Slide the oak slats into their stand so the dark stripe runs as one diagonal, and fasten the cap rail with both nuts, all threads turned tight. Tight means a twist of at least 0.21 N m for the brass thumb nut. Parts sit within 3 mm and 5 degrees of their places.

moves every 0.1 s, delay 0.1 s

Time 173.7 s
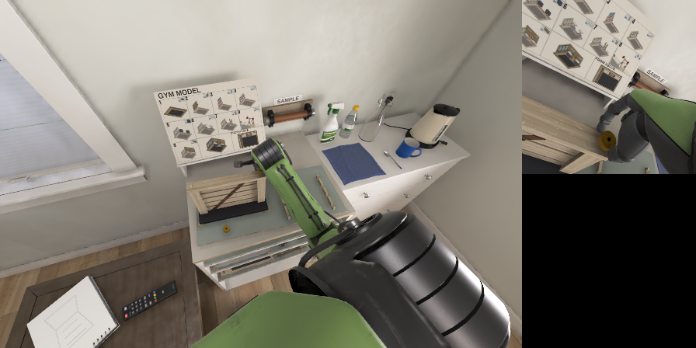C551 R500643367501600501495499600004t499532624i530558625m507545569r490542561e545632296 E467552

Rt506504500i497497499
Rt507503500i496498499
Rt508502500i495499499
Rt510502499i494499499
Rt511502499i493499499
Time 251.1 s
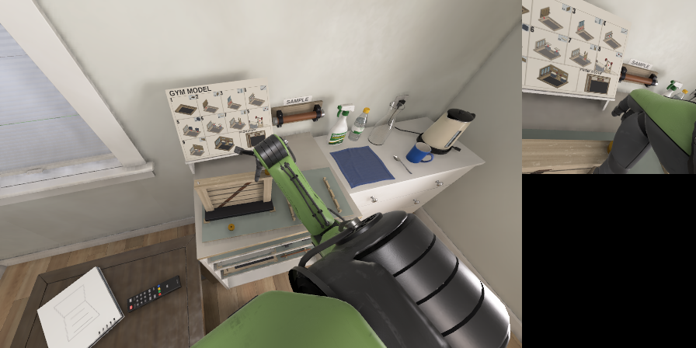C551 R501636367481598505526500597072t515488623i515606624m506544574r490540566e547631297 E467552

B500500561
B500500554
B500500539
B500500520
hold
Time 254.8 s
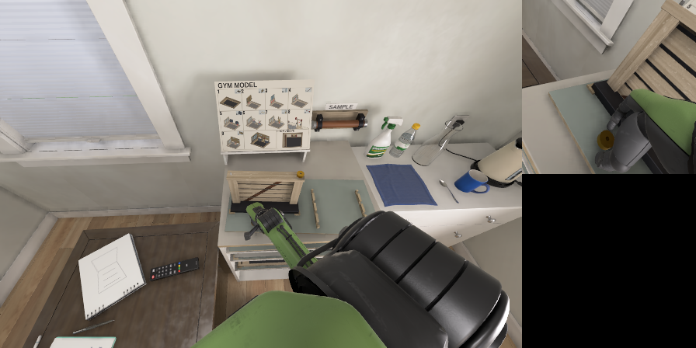C551 R493695339500600500457500590025t515519624i515574625m506544574r490540566e547639258 E467552

Rt500504500i500497500
Rt500505500i500496500
hold
Rt500504500i500496500
Rt500503500i500496500
Rt500503500
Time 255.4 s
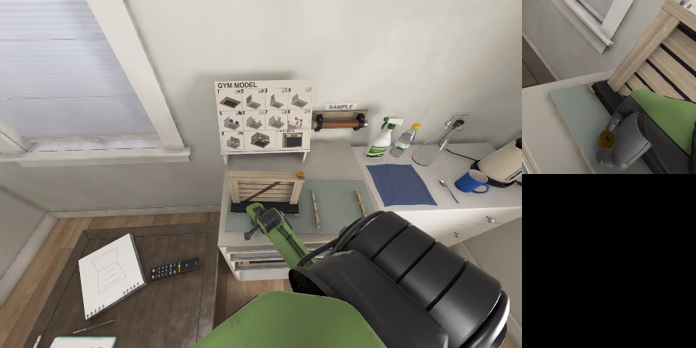C551 R493694339500600500457500590016t515525624i516569625m506544574r490540566e547639258 E467552

Rt499503500i499496500
Rt500504500i500496500
Rt500501500i500499500
Rt501504499i501496499m500500499r500500499
Rt501509498i501491498m500500497r500500497
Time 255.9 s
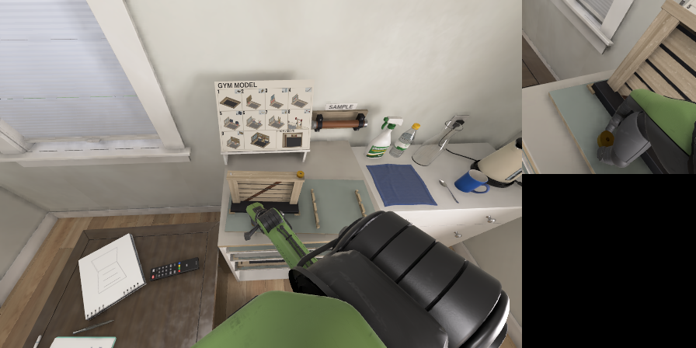C551 R493694339500600500457500590014t515527624i516567626m506544574r490540566e548639258 E467552

Rt501511497i501489497
Rm500500497r500500497
Rt501512497i501489497m500500497r500500497
Rm500500497
Rm500500497r500500497
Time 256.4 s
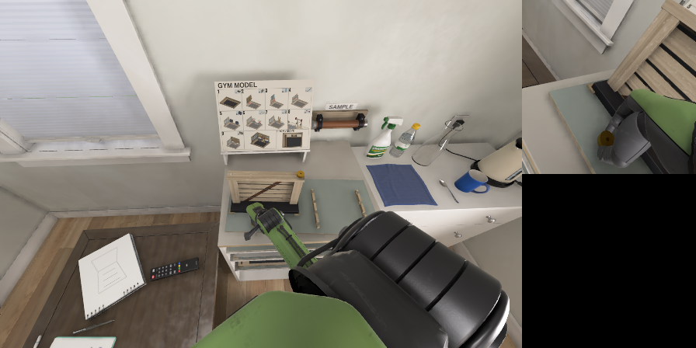C551 R493695339500600500457500590012t515528624i515565625m506544569r490540561e548639258 E467552

Rt501508498i501493498m500500497r500501497
Rt501505499i501496499m500500497
Rm500501498r500501499
Rr500501500
Rt500505499m500500501r500501501
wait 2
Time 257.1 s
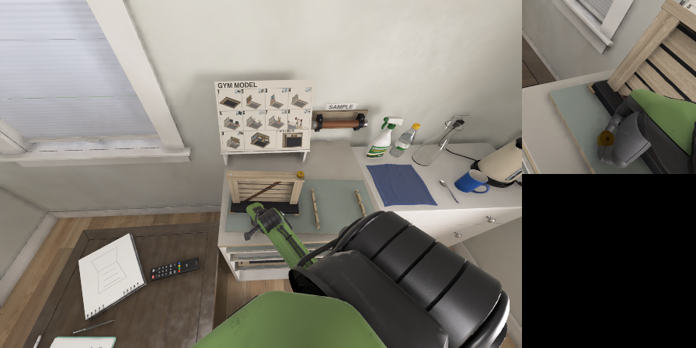C551 R493695339500600500457500590013t515528624i516566625m506544566r490542559e548639258 E467552

hold
hold
hold
R499491500
R499479500
R498467500
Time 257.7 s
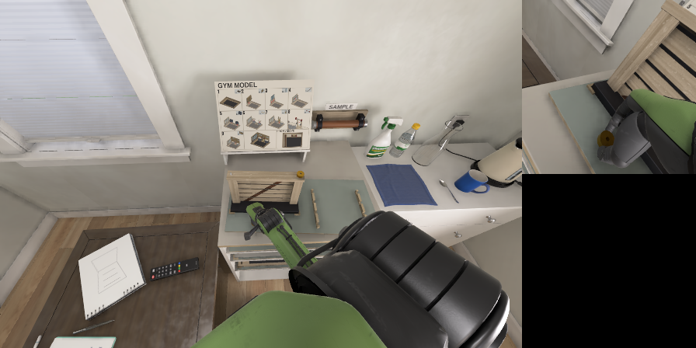C551 R493692339500600500457500590013t515528624i516566625m506544566r490542559e548638258 E467552

R496460499
R492454500t501506499i500493499
R490452501t501508498i500492498m500500499r500500499
R488451504500499500500t501509498i501490498m500501498r500501498
R487452505t501510498i501489497
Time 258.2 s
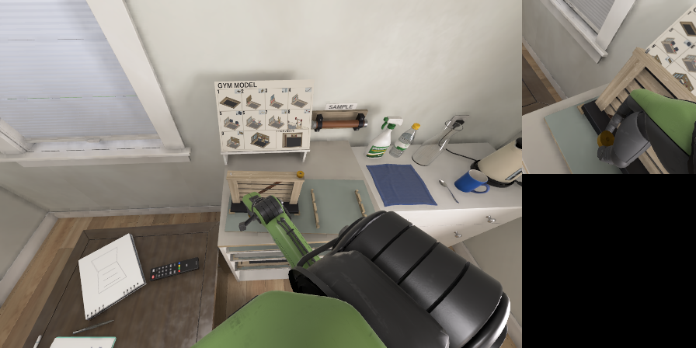C551 R490670339500600500457500590012t515528624i515566625m506544566r490542559e544639262 E467552

R485452508500499501500t501511497i502488497m500501498r500501498
R485454511t502512497m500500498
R484456517
R482460523
R481467530500501500500
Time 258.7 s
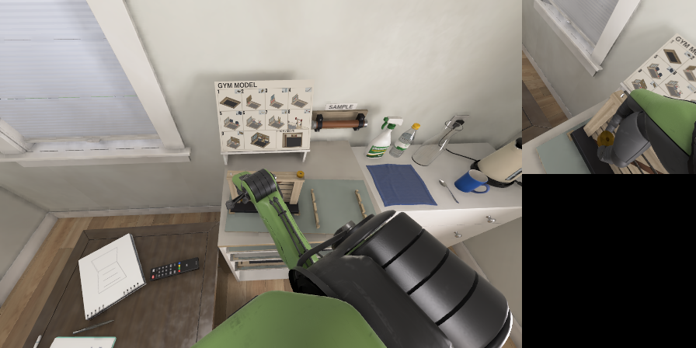C551 R482646346499600500456499590012t515528624i515565625m506545563r490543556e530638279 E467552

R480474536
R482485538500501499500
R485495535500501499500
R490504525
R495508514
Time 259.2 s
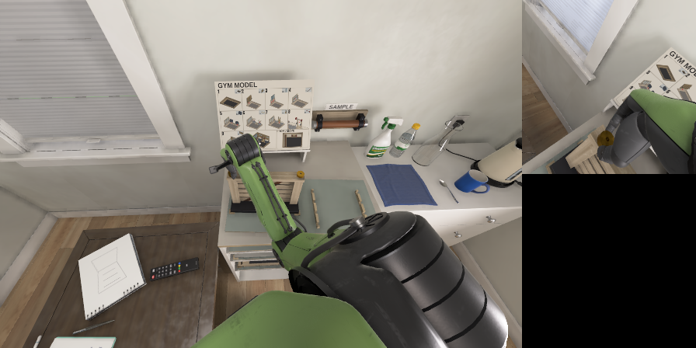C551 R473637363500600500457500590012t516528624i515565625m506545563r490543556e520632295 E467552

R498507505t500510497i501490497
hold
hold
Rt501510498
hold
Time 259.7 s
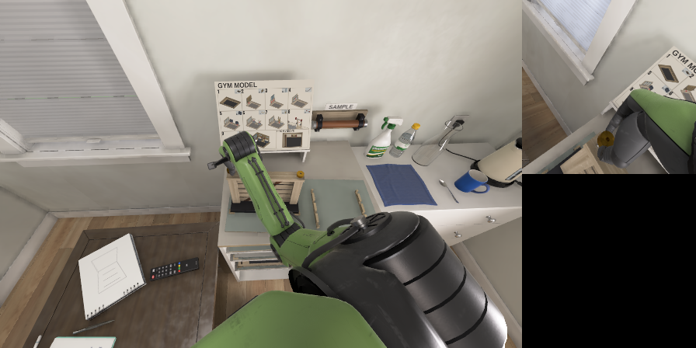C551 R472639366500600500457500590012t515528624i515565625m506545563r490543556e520632296 E467552

R500501499
R500503498501500501500
R499504498
R499504499
R500504500
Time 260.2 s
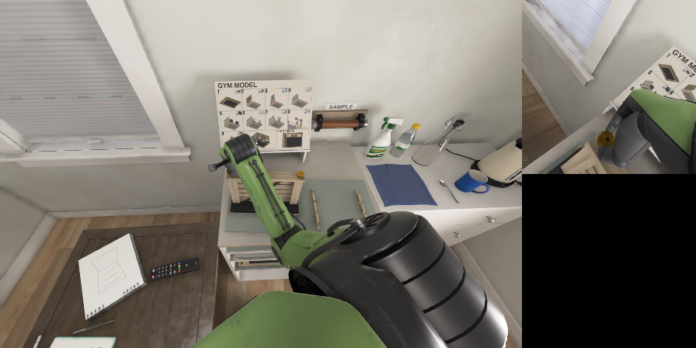C551 R472641365499600501457499590013t515527624i515565625m506545563r490543556e521632294 E467552

R500505500
R500505500
R500504500
hold
Rt501512497i502489497
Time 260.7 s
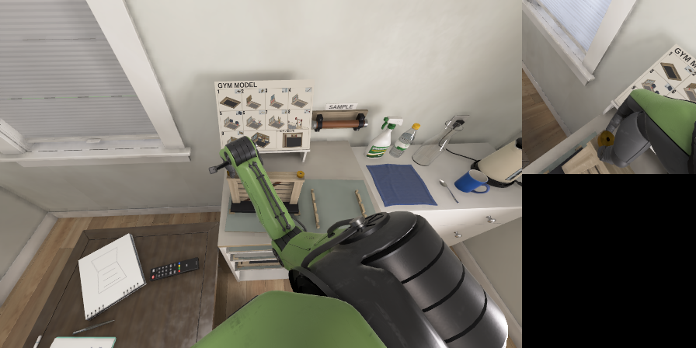C551 R472642365499600501457498590012t515528624i515565625m506545563r490543556e521633294 E467552

Ri502488497
hold
Rt500504499i500496499m500500501
Rt500498500i500502500m500500502r500500502
Rt500495500i501505500m500500503r500499502
Rt496496500i505503500r500499503
Rt490500500i510500500m500500502
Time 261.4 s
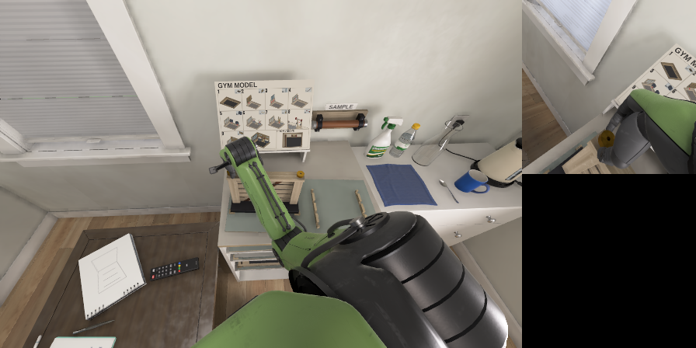C551 R472643365499600501457499590018t514524624i517569625m506545565r490542558e521633293 E467552

Rt485505500i514495500m500500502r500500502
Rt486508500i513493500
Rt493508500i507492500m500500502r500500501
Rt500508500i500493499r500500501
Rt505508500i495492499
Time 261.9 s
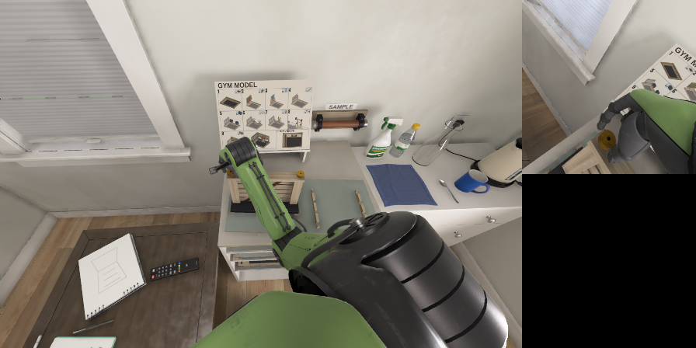C551 R472643365499600501457499590005t498533624i532561625m506545568r490542560e521633293 E467552

Rt506505500r500500501
Ri496497499m500500501
Rt506502500i496498499
Rt507502500i495498499
Rt509502499i495499499r500500501
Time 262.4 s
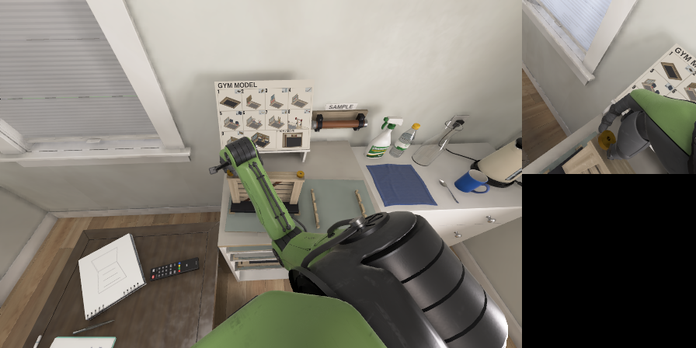C551 R472643365499600501457499590005t501533625i527561625m506545569r490542561e521633293 E467552

Rt510502499i494499499
Rt510502498i493498498
Rt510503499i493497499
Rt509505499i494496499
Rt505500500i496500500
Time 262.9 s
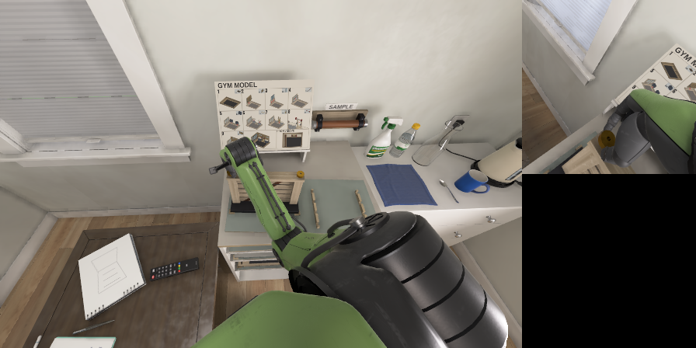C551 R472643365499600501457499590012t511528624i517566626m506545569r490542562e521633293 E467552

Rt503498500i498502500
Rt502496499i500504499
Rt499497499i502503499
Rt493499500i508501500
Rt487503500i513497500
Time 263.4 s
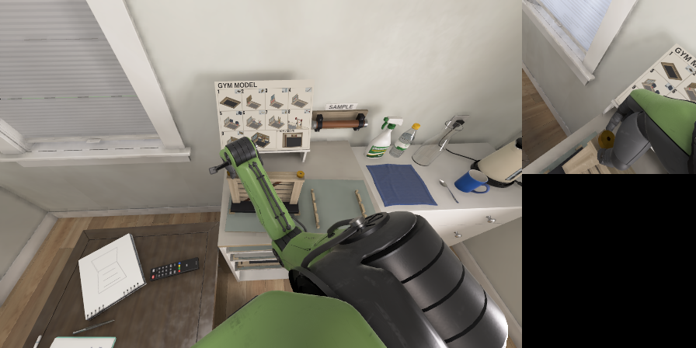C551 R472643365499600501457499590018t512524624i518569625m506545569r490542562e521633293 E467552

Rt485507500i514493500
Rt490509500i509492500
Rt497508500i502493499
Rt503508500i497493499
Rt506507500i496493499
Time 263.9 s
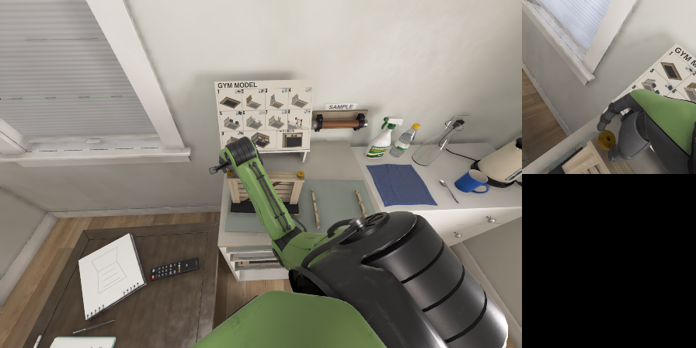C551 R472643365499600501457499590003t499534624i530560625m506545569r490542562e521633293 E467552

Rt506504500i497496499
Rt506503500i496497499
Rt507502500i495498499
Rt508501500i494499499
Rt510502499i494499499
